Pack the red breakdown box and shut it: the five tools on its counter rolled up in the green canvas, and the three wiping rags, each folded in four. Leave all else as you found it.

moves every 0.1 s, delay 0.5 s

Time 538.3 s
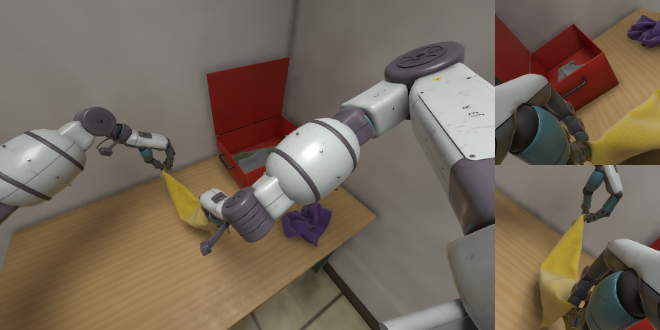C546 R474643323493599509442489581000t521552651i531569654m506566653e588545347 L420635376502600501414502450000t523449652i531431654m506436652e351595263 E488545

R487514492499498499500e482511503 L480519484
R487514492500498499500e482512502 L479519484
R487514491500497500500e483512502 L480520484499499500500
R487514492499497500500 L480520484
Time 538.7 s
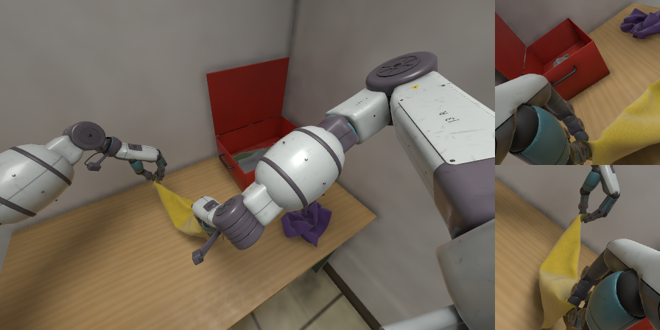C546 R469648320494600507439491578000t521552651i531569654m506566653e581549349 L411642369502600501414502449000t523449652i531431654m506436652e347596254 E488545

R487514492499497499500 L480520483
R487513493499497499500 L479519483
R487512493 L480517484
R489513492499498500500 L481519484500499500500
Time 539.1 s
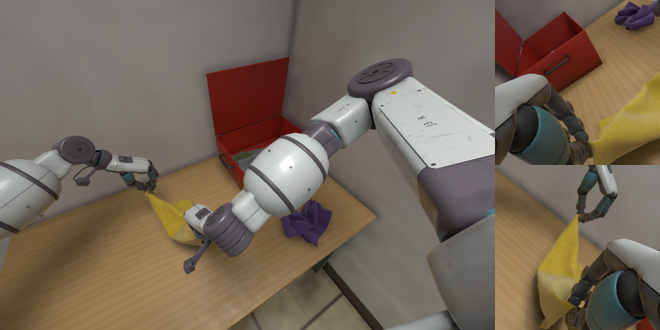C546 R463653317495600506436492576000t521552651i531569654m506566653e573553350 L403650363502600501414502449000t523449652i531431654m506436652e344596246 E488545

R489512492500497500500e485509500 L482517485e494495484
R489512494500497500500e485507500 L482517485
R488512493499497500500 L481517484
R489513493499498499500 L481519484
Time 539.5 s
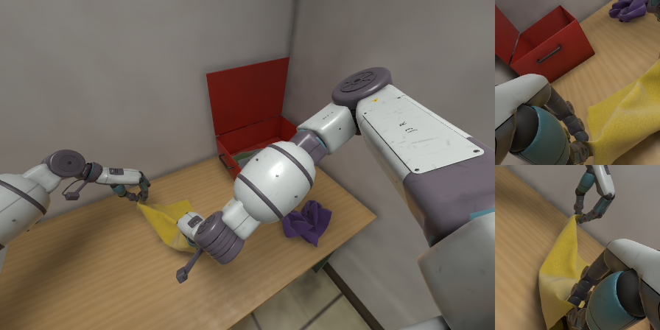C546 R458658313496600505433493574000t521552651i531569654m506566653e566558351 L395657357502600501415502448000t523449652i531431654m506436652e342596238 E488545

R489512494499498499500 L481518484500499501500
R489512494500497500500 L481517484
R489513494500497500500e486507499 L482517484
R490512493499497500500 L482517485
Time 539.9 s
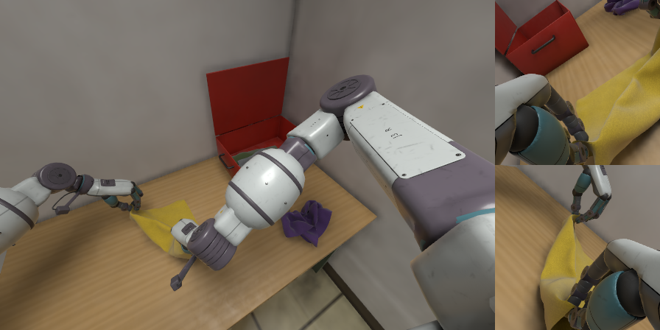C546 R453663311496600504430494571000t521552651i531569654m506566653e560562351 L387664351502600501415502447000t523449652i531431654m506436652e340594232 E488545

R490509495 L485514487
R493508496500499500500 L488511490
R496504498500499500500 L494506494
hold
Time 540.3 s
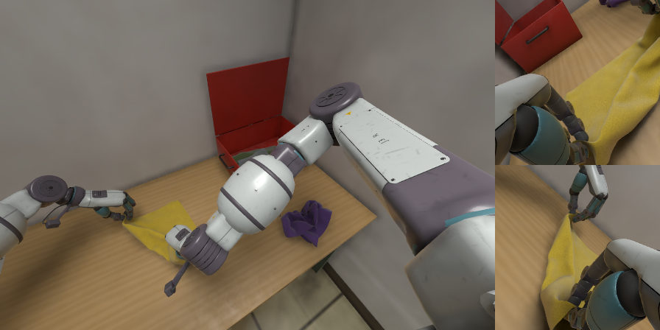C546 R449668308497600503428496569000t521553651i531569654m506566653e555566351 L380672344501600501415502447000t523449652i531431654m506436652e338593226 E488545

hold
hold
hold
hold
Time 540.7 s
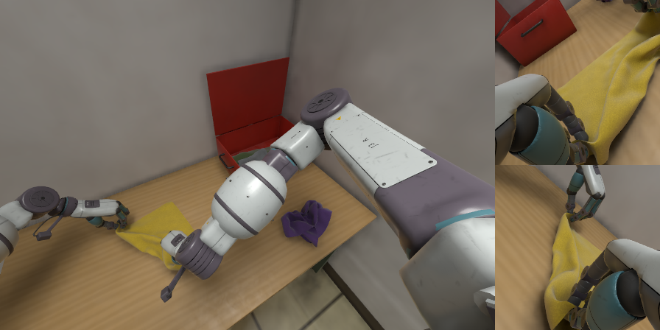C546 R445673306497600502426496567000t521553651i531569654m506566653e551569351 L374678339501600501415502447000t523449652i531431654m506436652e338593222 E488545

hold
hold
Rt503519492i498485494
Rt502508497i498493497m500501500
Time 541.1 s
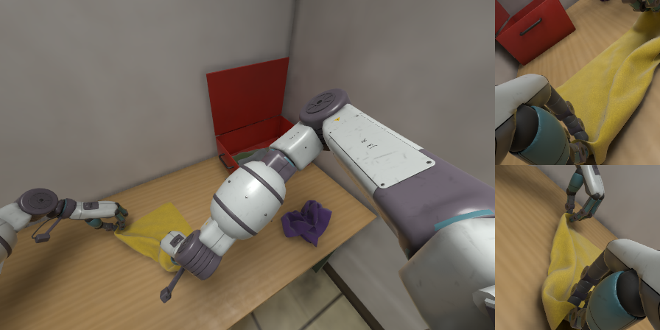C546 R444673306497600502425496566000t521553651i531569654m506566653e550569350 L373678339501600501415502447000t523449652i531431654m506436652e338593221 E488545

Rt501494501i499502500m500506501
Rt500489502i500505501m500508502
Rt501488503i500505501m500507502
Rt500493502m500503501
Rt500496500i500503500m500503500
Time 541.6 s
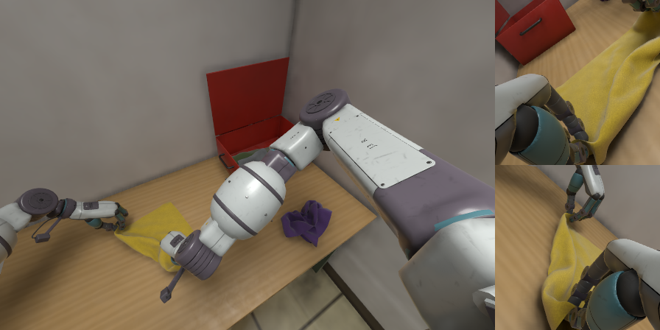C546 R445673306497600502425496566000t521552651i530569654m506566653e550569351 L373678339501600501415502447000t523449652i531431654m506436652e338593221 E488545

R500498500t500497500i500504500m500504500
R500496500t500499500i500502500m500502500
R500495500500499500500t500497500i500503500m500503500
R500492501
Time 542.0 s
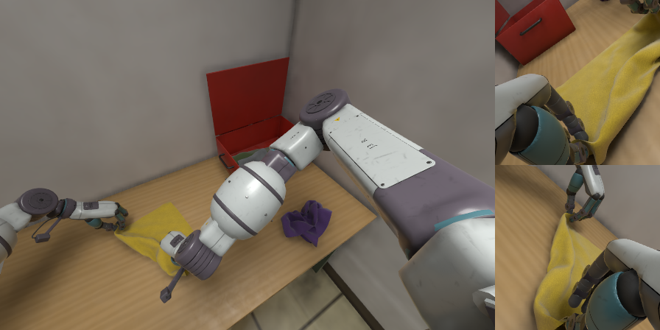C546 R445673306497600502425496566012t521542653i530574655m506575655e550569350 L373678339501600501415502447000t523449652i531431654m506436652e338593221 E488545

R500488502500498500500
R500484504500497500500t500498500i500502500m500502500e502481503
R500484505500496499500t500495500i500505500m500504500
R499487505500497499500m500504500
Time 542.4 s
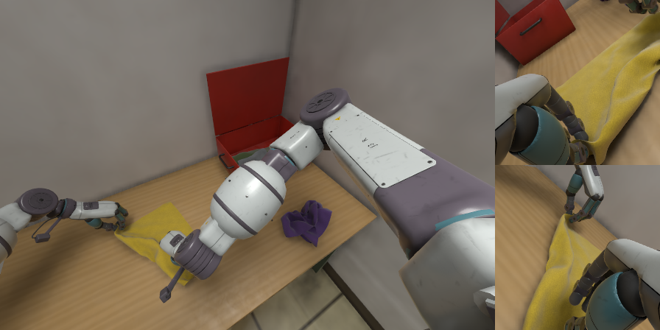C546 R445672306497600502425496566018t521539654i530577655m506578655e550568351 L373678339501600501415502447000t523449652i531431654m506436652e338593221 E488545

hold
hold
R501500500
hold
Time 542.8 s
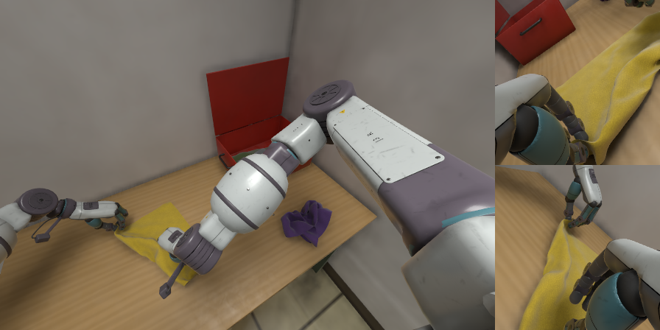C546 R445667307497600502423496564024t521536653i530580655m506580654e551564351 L373678339501600501415502447000t523449652i531431654m506436652e338593221 E488545

hold
hold
R496496510500494500500t501498500i500503500m500503500
R492492522500488500500t501499500i500501500m500501500e508474502
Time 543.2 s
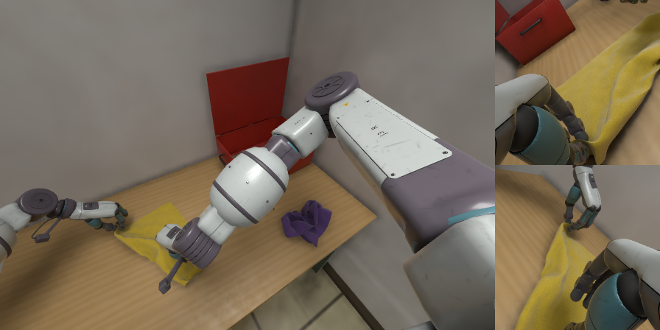C546 R444664307497600502422497562031t521532653i530584655m506584654e552560352 L373678338501600501415502447000t523449652i531431654m506436652e338593221 E488545

R488490534500484500500t500496500i500504500m500504500e508463502
R486493537500482500500t500499500i500501500m500501500e503463501
R483495540500481500500t500496500i500504500m500504500e497464500
R481496540499481500500t500499500i500501500m500501500e489463498
R481496540499481501500t500496500i500504500m500504500e482463497
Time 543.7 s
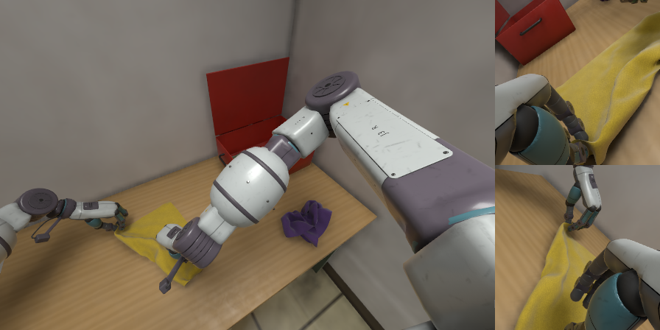C546 R444664308498600502420497560032t521532653i530584655m506584654e552559352 L373678338501600501415502447000t523449652i531431654m506436652e338593221 E488545

R481497540499482501500t500499500i500501500m500501500e477467496
R482499537500482500500t500496500i500504500m500504500e472473495
R480499536500482500500t500499500i500501500m500501500e460470492
R479501533500481500500t500496500i500503500m500503500 L499499501
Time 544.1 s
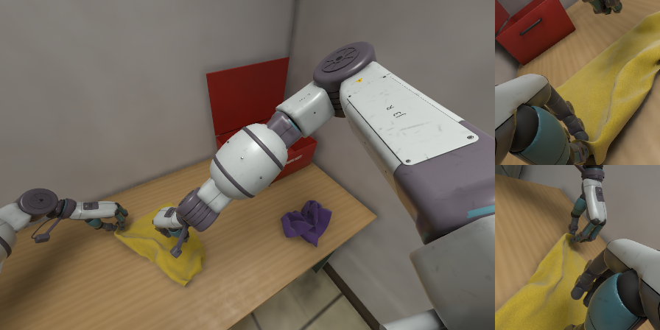C546 R439661322497600502408497540038t521529653i530588655m506587654e553544352 L373678338501600501415501447000t523449652i531431654m506436652e337593221 E488545

R478506530500482500500t500498500i500501500m500501500
R477508527500482500500t500497500i500502500m500503500e443489484
R477512526500482500500t500499500i500501500m500501500e457510490
R477517524500482499500t500498500i500502500m500502500e468527495
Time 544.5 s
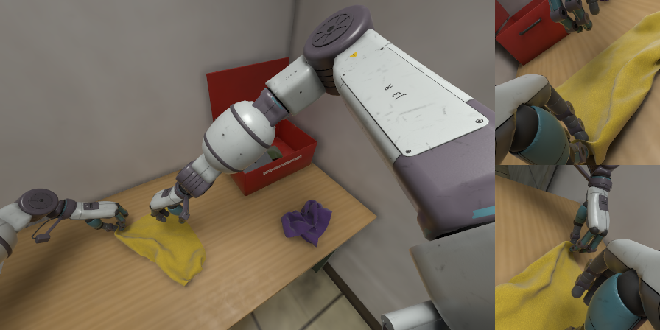C546 R431661338497600500401497515044t521526653i530591655m506591655e544531351 L373678338501600501415501447000t523449652i531431654m506436652e338593221 E488545

R477521523500482499500e474539498
R474523522500482499500e475546498
R473523520501483499500e477551496
R477522514501486499500e481549495
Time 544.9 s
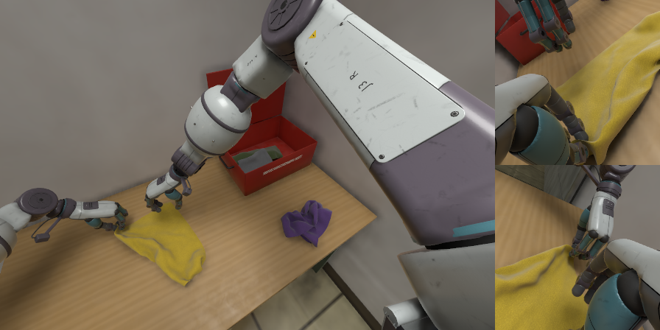C546 R423662350496600499401496490050t521523653i530593655m506593655e522521345 L373678339501600501415501447000t523449652i531431654m506436652e338593221 E488545

R482515511501489500500e486538494
R491509506501494500500e492523496
hold
hold
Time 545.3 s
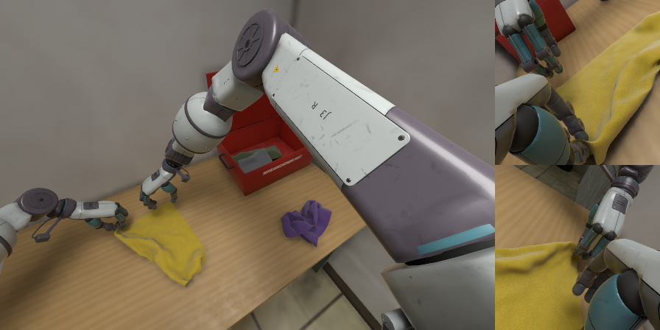C546 R412669360497600498407497464053t521521653i530595655m506595655e509535344 L373678339501600501415501447000t523449652i531431654m506436652e337593221 E488545

hold
hold
hold
hold
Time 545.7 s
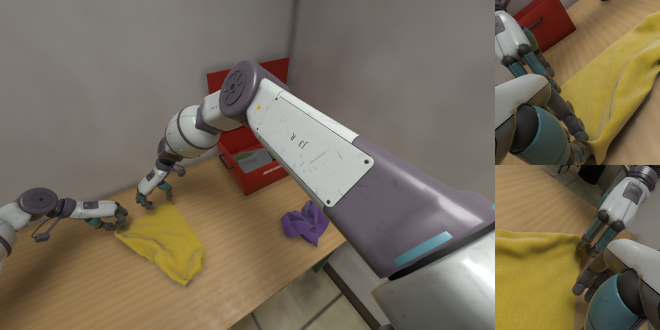C546 R405677364498600498414498449053t521521653i530595655m506595655e503552342 L373678339501600501415501447000t523449652i531431654m506436652e338593221 E488545

R500500502
hold
hold
hold
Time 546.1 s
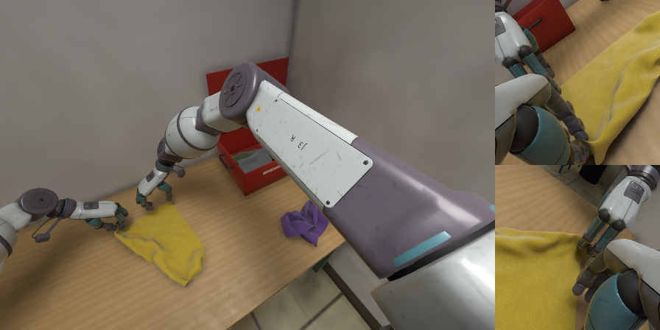C546 R405677364498600498414498449053t521521653i530595655m506595655e503552342 L373678339501600501415501447000t523449652i531431654m506436652e338593221 E488545

R499503500500498500500
R498506499500497500500i500499500m500499500e499511500
R498510499500495500500e499517499
R498513499500494499500t500501500e498520498
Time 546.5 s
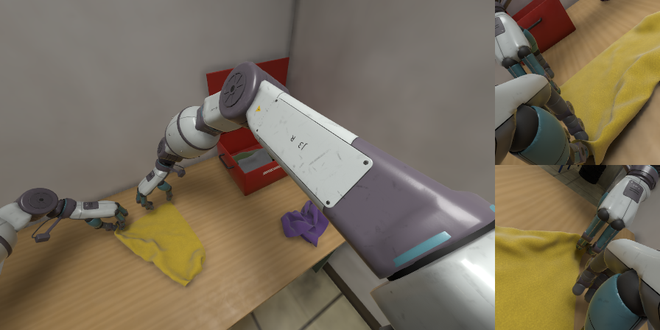C546 R405677365498600499414498450053t521521653i530595655m506595655e503552342 L373678339501600501415502447000t523449652i531431654m506436652e338593221 E488545

R498512500501493500500e496521496
R498514499501493500500e495522495
R498513500501494500500i500499500m500499500e494521494
R497514498500494499500e493523493
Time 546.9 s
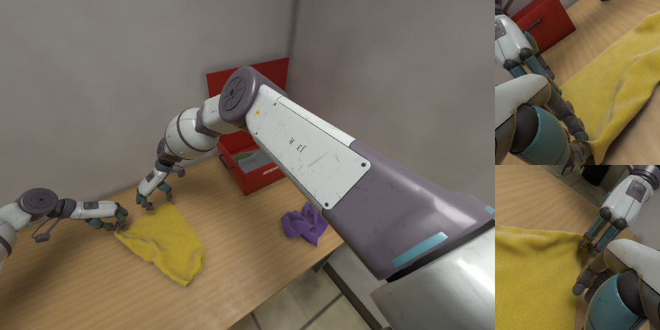C546 R405678364498600498415498447053t521521653i530595655m506595655e503553342 L373678339501600501415501447000t523449652i531431654m506436652e338593221 E488545

R498512498500495499500e494520494
R498508500500496500500e496514496
R499504500e498508498
R500505500500499500500
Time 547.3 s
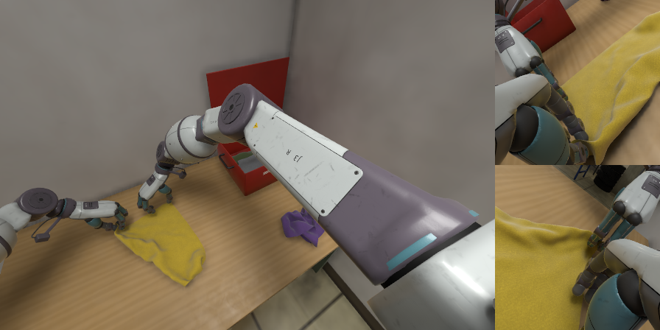C546 R404683365498600499421498439052t521522653i530594655m506594655e502562340 L373678339501600501415502447000t523449652i531431654m506436652e338593221 E488545

hold
Rt500501500
hold
hold
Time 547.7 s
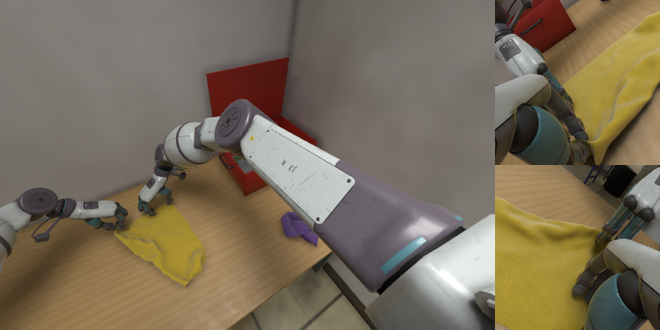C546 R403686364499600499425499434051t522522653i530593655m506593655e499569338 L373678339501600501415502447000t523449652i531431654m506436652e338593221 E488545

hold
R500504499t500503500i500498500m500498500
R499505499t500509499i500494499m500497499e503507500
R499505498t501520497i500487498m500494499e504508500
R499505498t502530493i500481496m500491498e504509500
R498504498t502527493i500484496m500490498e504508500
R498503499t502517495i499488497m500491498e504507500
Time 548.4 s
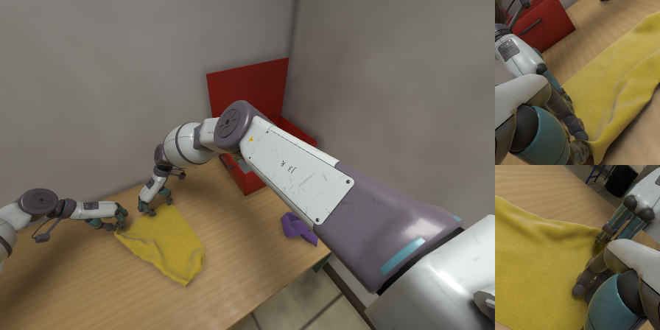C546 R403686364500600500425499434051t522522653i530593655m506593655e499569338 L373678339501600501415501447000t523449652i531431654m506436652e337593222 E488545

R499502500t500506499m500494500e503505500
R499501499t500500502i500495500e503505500 Lt502476490
R499501499t500498502i500497500m500498501e503505500
R499502499t500497502i500498501m500498501e503505500
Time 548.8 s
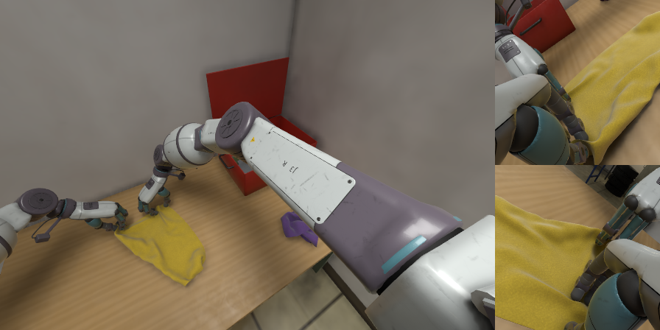C546 R402687364500600500425499434024t522539650i530581653m506587653e500571338 L373678339501600501415501447000t523449652i531431654m506436652e337593221 E488545

R499502498t499496502i500499501m500499501e502505499 Li498519492m501505498
R499502498t499496502i500500501e502505499
R498502498t499496502m500500501e502506499 Lt501476489
Rt499496502i500502501m500500501e502506500 Li497519492
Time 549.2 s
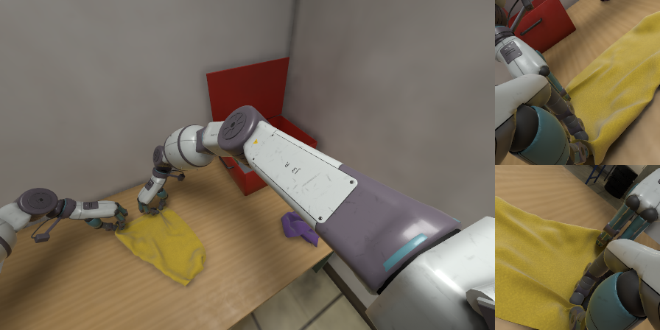C546 R402687363499600499425499434002t523552648i529573651m506577652e501573338 L373678339501600501415502447000t523449652i531430654m506436652e338593221 E488545

R499503499t499495502i500503501
Rt499495502m500500501
Ri500502501
Rt499495502
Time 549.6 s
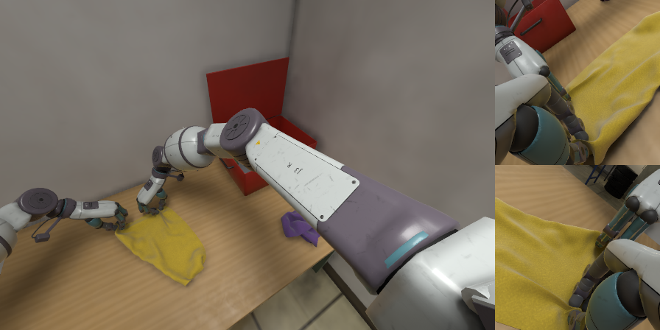C546 R401687362499600499425499434004t522548650i529571652m506575653e502575338 L373678339501600501415502447000t523449652i532430654m506437652e338593221 E488545

hold
hold
Rt499495501
Ri500501501
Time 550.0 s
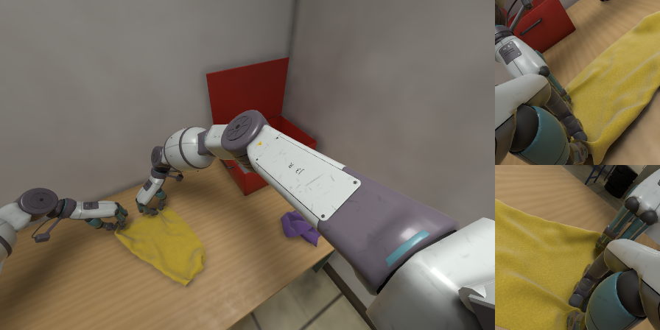C546 R401687362499600499425499434007t522546651i529573653m506575653e502576338 L373678339501600501415502447000t522449652i529430654m506437652e337593222 E488545

R500504500t499497502i500500501m500499501e503507500
R499504500t500502500i500499500m500499500e504509500
Rt501511497i500493498m500496499e503508499
Rt501514495i500491497m500495498
Rt502519493i500488495m500493497
R499504499t502519493i500488495
Rt502521492i500486495m501494498e503507499
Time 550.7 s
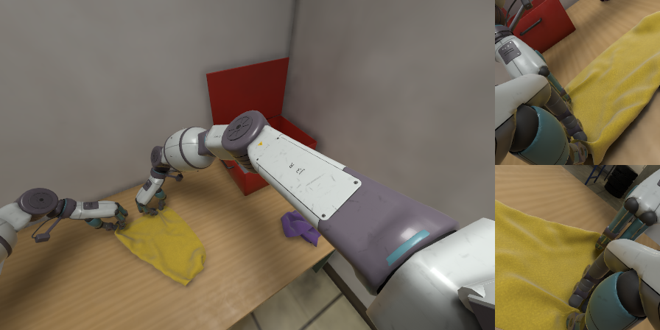C546 R400687362499600499425499434008t522545652i529573654m506574654e503576338 L373678339501600501415502447000t522449652i529430654m506437652e338593222 E488545

Rt502521491i499485494
R499503499t502521491e504508500
Rt502522491i499484494m500495498e504507500
R499502499
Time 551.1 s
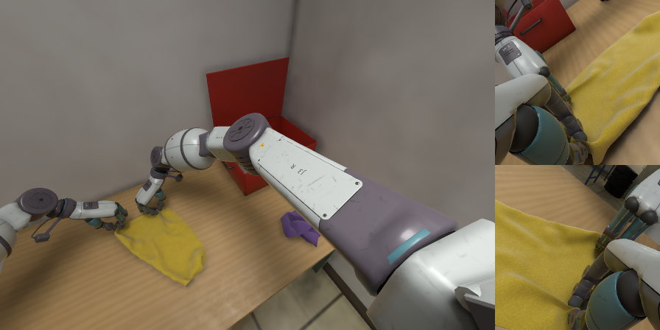C546 R400687362499600499425499434000t523551651i530570653m506570652e503578338 L373678339501600501415502447000t522449652i529430654m506437652e338593221 E488545

hold
Rt502523490m500495498
Ri500483493
hold
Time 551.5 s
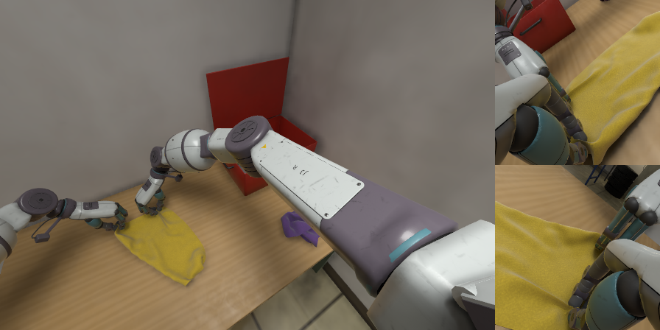C546 R400687361499600499425499434000t523551651i529570653m506568652e504579338 L373678339501600501415501447000t522449652i529430654m506437652e337593221 E488545

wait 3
R501499499 L500498499
R502494498500501500500e510499504 L501496499500499500500
R503488498500502500500e516497507 L501492499
R503484498500503500500e518496508 L502490498
R504482498500503501500e519496508 L502489497500499499500
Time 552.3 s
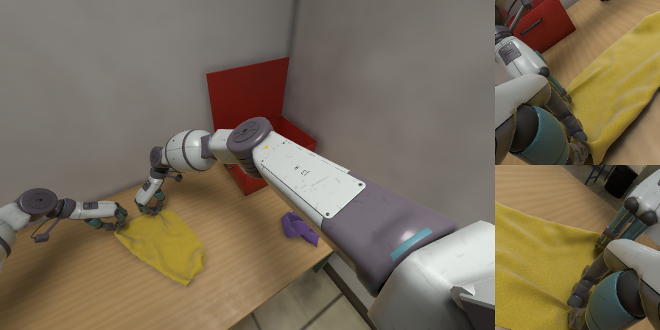C546 R400686361499600499425499434000t523551651i531570654m506566652e505580338 L373678339501600501415502447000t522449652i529430654m506437652e337593221 E488545

R503482498500503501500e519497507 L502490497
R503482499500503500500e518497507 L501489498500499500500
R503484498499503500500e514495507 L501490498
R504484498499503500500e513490507 L501490498500499500500
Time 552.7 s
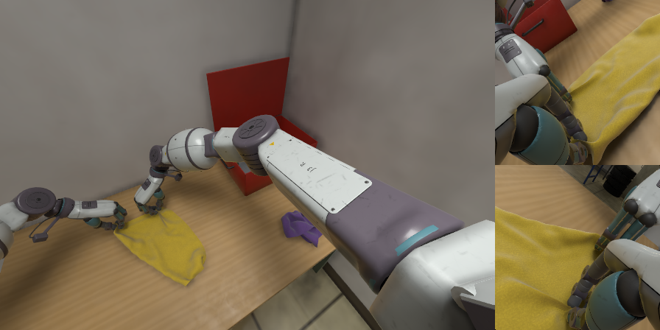C546 R401683361499600499424499435000t523552651i531570654m506565652e509579339 L373676338501600501416502446000t522449652i529430654m506437652e337592220 E488545

R503481499500503501500e512485506 L501489498
R503482498500503500500e511486506 L502490497
R504484497499503500500e510488506 L501491496499499500500
R503486498 L501492498
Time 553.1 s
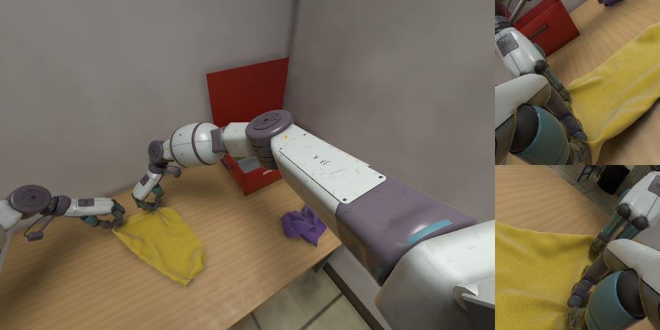C546 R402676360499600500421499438000t523552651i531570654m506565652e516577343 L374671337501600501417502445000t522449652i529430654m506437652e336589219 E488545

R502488500500501500500 L500492500
R501495499500501500500
L500500499
hold
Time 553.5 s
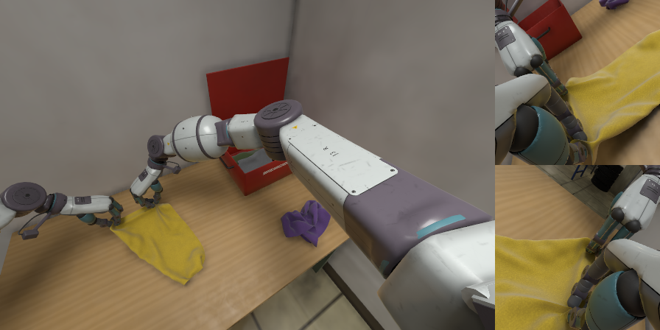C546 R403669359499600499419499442000t523552651i531570654m506565652e521572346 L374667337501600502417502444000t522449652i529430654m506437652e335586218 E488545

hold
hold
hold
hold
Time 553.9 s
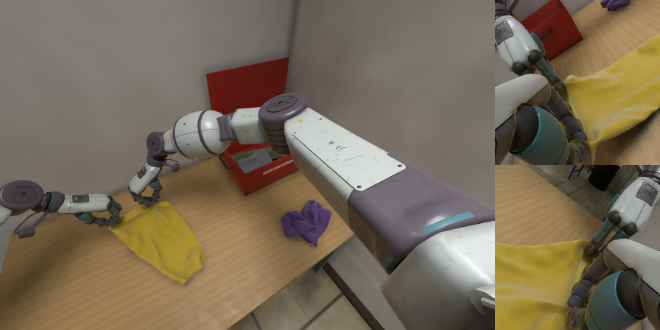C546 R404665359499600499418498443000t523552651i531570654m506566652e523569347 L375665336501600501417502444000t522449652i529430654m506437652e334585217 E488545

R501500500
R501501499
hold
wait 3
R503500498500502500500 L501500500
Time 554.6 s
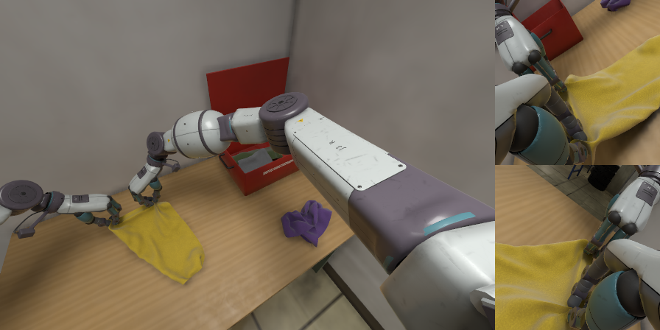C546 R404665359498600499418498443000t523552651i531570654m506566652e524569347 L375664336501600501417502444000t522449652i529430654m506437652e334585217 E488545

R506500496500505500500 L503500500500501500500
R511499493500509500500 L505500500500503500500
R513498491500511500500 L507499500500504500500
R514498489500512500500 L507498501500504501500
R514497490500513500500 L508497501499504501500
R514497490500513500500 L508497501499505501500
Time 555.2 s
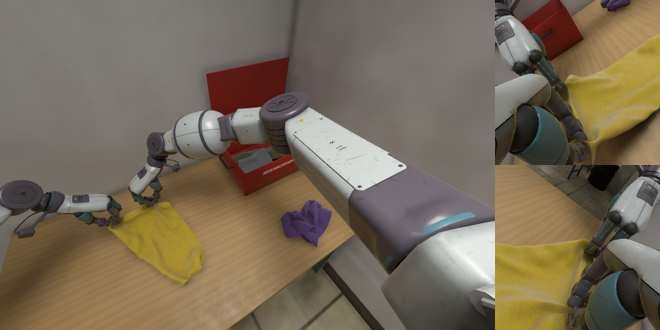C546 R405666358498600499417498444000t523552651i531570654m506566652e524568347 L375664336501600501417502444000t522449652i529430654m506437652e334585217 E488545

R513496491500512500500 L508497502500505500500
R512496490500512500500 L508496503500505500500
R512495490500512499500 L508496503500505500500
R513494490499512499500 L508495503499506501500
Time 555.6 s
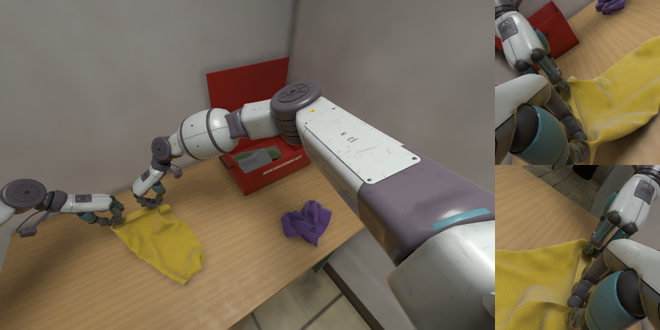C546 R409665355499600500410499456000t523552651i531570654m506566652e531562350 L377664336501600501415502448000t522449652i529430654m506437652e335586218 E488545

R513494490499512500500 L509495503499506501500
R513494490500512500500 L509494504500506500500
R512493491500511500500 L510493505500507500500
R511493492500511499500 L508493504500507500500
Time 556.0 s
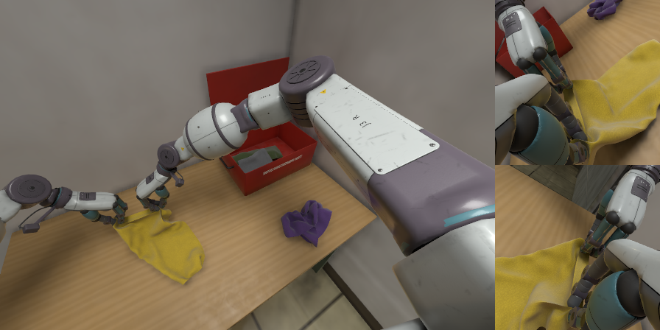C546 R414664351499600500404499473000t523552651i531570654m506566652e535550351 L380663337501600501412501453000t522449652i529430654m506437652e335587220 E488545

R511494492499511499500e467456480 L508494505500506500500
R510493494500509499500e479467485 L507494505500505500500
R509494496501508499500e494482492 L507494504499505500500
R508495496501507499500 L507494504499505500500
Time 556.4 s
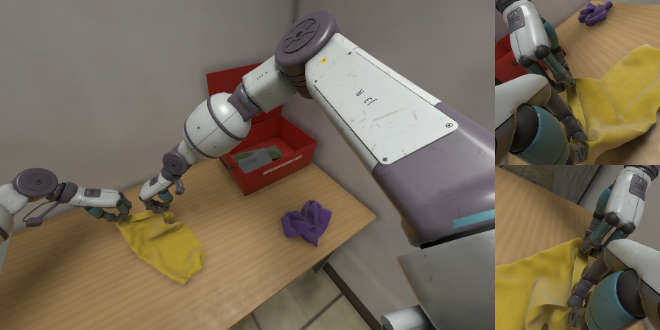C546 R420662347499600500401499489000t522552651i531570654m506566652e529531349 L384661338500600500408500461000t522449652i529430654m506437652e336589224 E488545

R507492497500508500500 L506491505500505500500
R509491493499509500500e503486496 L507491504500507500500
R509488492500511500500e505484496 L509488505500509500500
R510483492501512500500 L511483508500510500500
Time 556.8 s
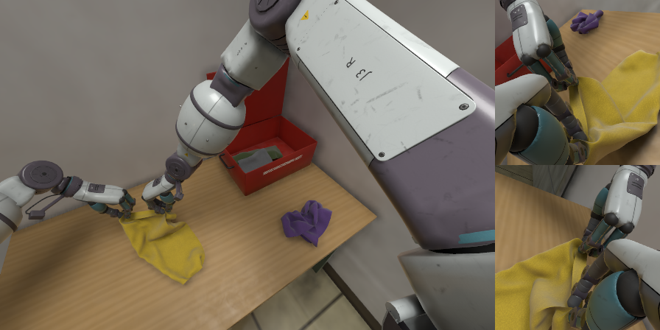C546 R424659345500600499400500504000t522552651i531570654m506566652e519513343 L387658340500600501405500469000t522449652i529430654m506437652e338591228 E488545

R511481493500512500500m500499500e503476491 L512480508500510500500e503498519
R512478493500512500500e506476491 L514478508500510500500
R512475494500511500500e510475491 L514474509499510501500
R511470498500509500500e514473491 L514470510499509500500
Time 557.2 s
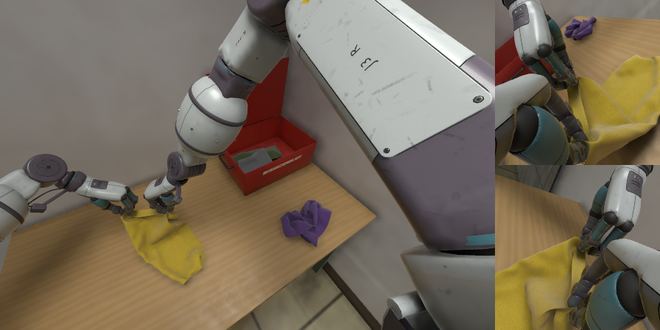C546 R427656343500600500401500515000t521553651i531570654m506563651e518508341 L390656342500600500403500477000t522449652i529430654m506437652e339592232 E488545

R510469500499507500500e519475493 L513469510500507500500
R509468503499505499500e521477493 L512469510500504500500
R507465506500503499500e522476491 L511465512500503500500
R506465507500502500500e522476490 L509464511499503500500
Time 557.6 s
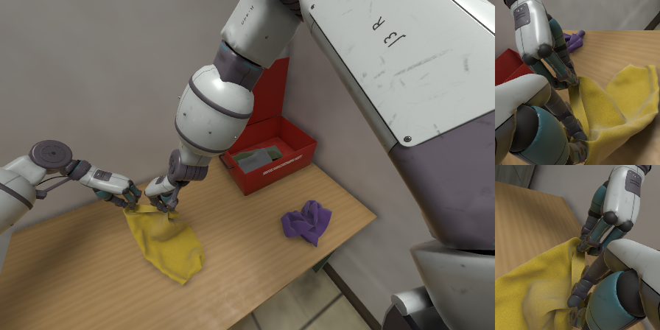C546 R432649340500600500405500531000t521553651i531570654m506563651e520499338 L394648344500600501400500490000t522449652i529430654m506437652e340591239 E488545

R506468506500502500500e520479491 L507468511
R506466508500502500500e519476488 L506467512500502500500
R505465508e518475486 L505465512
R504465509500501500500e514475484 L504465512500502500500
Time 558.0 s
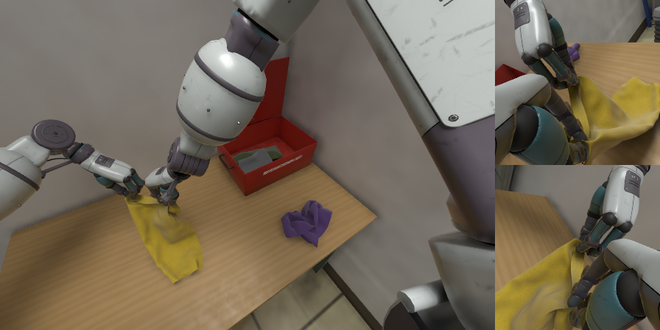C546 R436636339500600500409500541000t521553651i531570654m506563651e528489334 L400636348500600501400500500000t522449652i529430654m506437652e342590247 E488545

R503466509e510475482 L504466512
R503466511500501500500e505474479 L503466512
R502464513500501500500e502471475 L502464512
R502467512e494468470 L502467511500501500500
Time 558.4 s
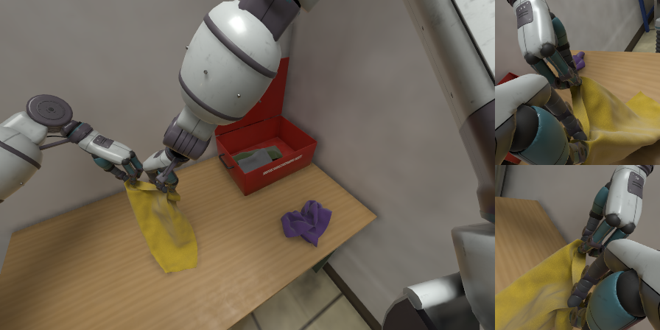C546 R439623343500600500410500544000t521553651i531570654m506563651e536480330 L403622353500600500400500504000t522449652i529430654m506437652e344587255 E488545

R501468511e482466463 L501468511
R500473510e481472468 L500473509
R499481508e495485485 L500482505
R500489506e508498500 L499489504
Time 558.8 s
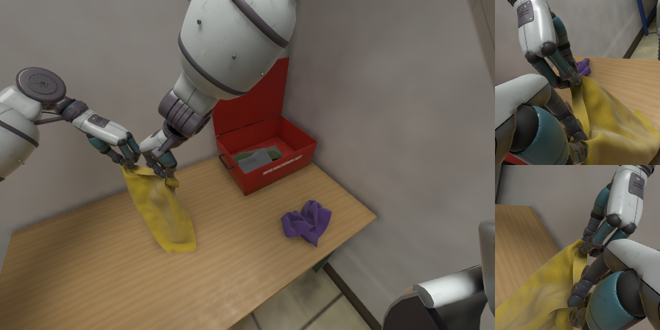C546 R440609347500600500411500545000t521553651i531570654m506563651e541470323 L404608358500600500400500505000t522449652i529430654m506437652e346583262 E488545

R501493504e509501504 L501492504
R502499502e504502503
Re501500501
Re501498498
